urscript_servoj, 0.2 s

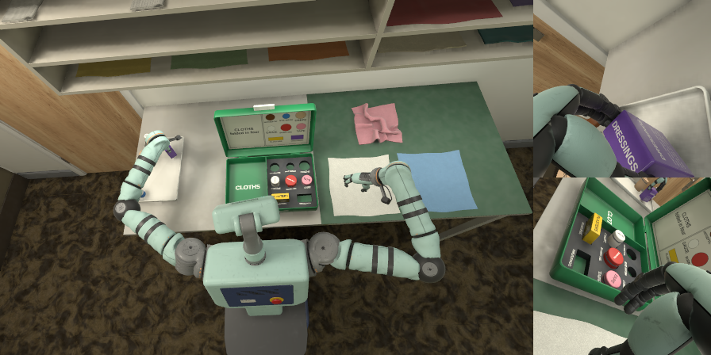R joints 117 134 -84 122 164 -89 -23, 368 -379 182, 0 0 -100, 46 89 0, 48, tips 13 9 104, 18 69 106, 3 70 105. L joints 84 79 -54 85 87 -94 92, 668 429 89, 0 0 -100, -81 -59 0, 57, tips 13 -6 104, 18 -75 105, 4 -75 105. Torso joints 100. Base. Camera -11 -97 1209, 40 5 -92, -4 -100 -7
servoj([2.0388, 2.3382, -1.4614, 2.1317, 2.8672, -1.5580, -0.4077]) # right
rq_move(103) # right
set_thumb([0.013, 0.009, 0.104]) # right
set_index([0.018, 0.069, 0.106]) # right
set_middle([0.003, 0.070, 0.105]) # right
servoj([1.4666, 1.3864, -0.9463, 1.4828, 1.5252, -1.6353, 1.6050]) # left
rq_move(76) # left
set_thumb([0.013, -0.006, 0.104]) # left
set_index([0.018, -0.075, 0.105]) # left
set_middle([0.004, -0.075, 0.105]) # left
set_torso([0.100])
set_base([0.000, 0.000, 0.0000])

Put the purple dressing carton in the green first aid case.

rq_move(102) # right
servoj([1.5381, 1.3938, -0.9287, 1.4644, 1.5963, -1.7293, 1.5986]) # left
rq_move(123) # left
set_thumb([0.014, -0.020, 0.104]) # left
set_index([0.018, -0.065, 0.105]) # left
set_middle([0.004, -0.070, 0.104]) # left
set_base([0.000, 0.000, 0.0001])
